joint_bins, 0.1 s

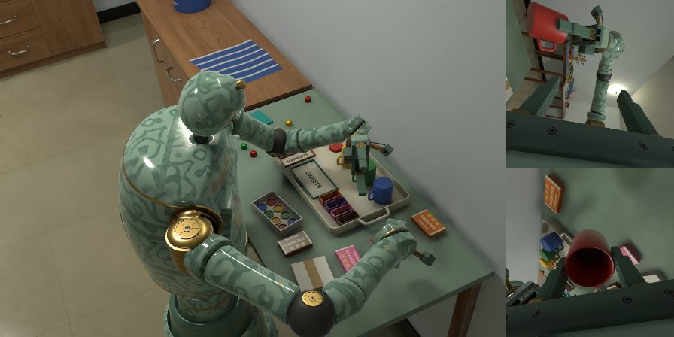R joints 101 41 -101 95 -80 55 44, 540 -82 955, 8 62 -78, -24 -75 -62, 60. L joints 37 27 -19 103 137 -80 -126, 480 67 1046, 0 -100 0, 0 0 100, 84. Torso joints 286. Base. Camera 345 -1033 2110, -10 73 -67, 99 5 -10

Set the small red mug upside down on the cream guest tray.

107 140 150 136 155 120 99 119 128 128 128 128 128 128 128 195 128 128 128 128
